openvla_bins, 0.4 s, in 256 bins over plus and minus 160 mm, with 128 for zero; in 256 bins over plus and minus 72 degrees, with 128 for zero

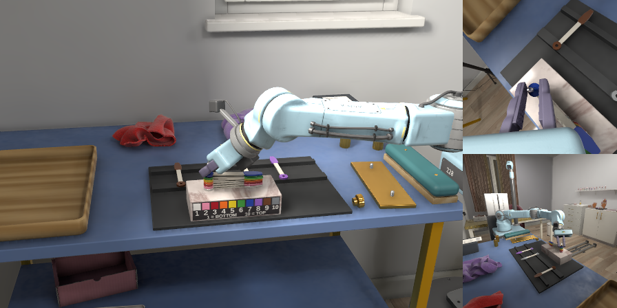R -40 26 1038, -68 50 54, 42 -33 84, 19. Camera 547, 1 -91 -41

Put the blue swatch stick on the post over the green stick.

128 128 128 128 129 128 102
